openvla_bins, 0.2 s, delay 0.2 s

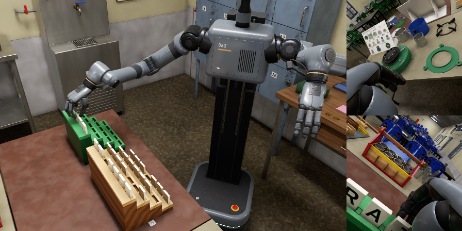R -430 -3 1354, -16 87 46, -81 16 -57, 17, tips 17 30 123, 25 63 125, 6 63 124, -13 40 65. L 422 24 1002, -1 83 56, 32 -53 79, 96, tips 17 13 122, 29 -106 123, 6 -107 125, -18 -107 121. Camera 954, 1 -83 -56

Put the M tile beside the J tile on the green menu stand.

131 120 118 128 128 128 45 128 128 128 128 128 128 128 129 129 128 128 128 128 128 128 128 128 128 255 128 128 128 128 128 128 128 128 128 128 128 128
